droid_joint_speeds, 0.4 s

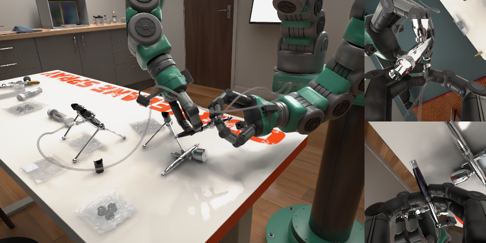R joints 10 18 10 16 24 25 95, 696 -268 94, 7 61 -79, -63 -59 -51, 6, tips 0 -10 128, 12 11 130, -12 16 133. L joints -43 20 15 31 -17 -33 -59, 693 -233 132, 85 -51 14, 44 53 -72, 3, tips 0 12 128, 12 -10 130, -12 -6 130. Camera 1137 4 345, -75 -53 -40, -57 82 -3

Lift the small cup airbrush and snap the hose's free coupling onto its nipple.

[0.00, 0.00, 0.00, 0.00, 0.00, 0.00, 0.00, 1.00, 0.000, 0.000, 0.000, 0.000, 0.000, 0.000, 0.000, 0.000, 0.000, 0.19, -0.04, -0.06, 0.00, -0.15, 0.10, 0.11, 1.00, 0.000, 0.000, 0.000, 0.000, 0.000, 0.000, 0.000, 0.000, 0.000]
